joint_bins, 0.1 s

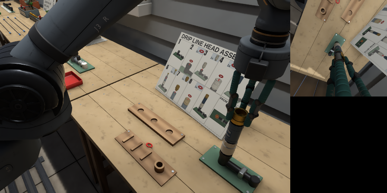R joints 54 -15 44 73 -21 75 149, 498 -411 213, 0 0 -100, 49 87 0, 36. Torso joints 823. Base. Camera 45 -420 557, 67 46 -59, 55 -83 -2

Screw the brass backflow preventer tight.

128 128 128 128 128 128 128 60 128 128 128 128
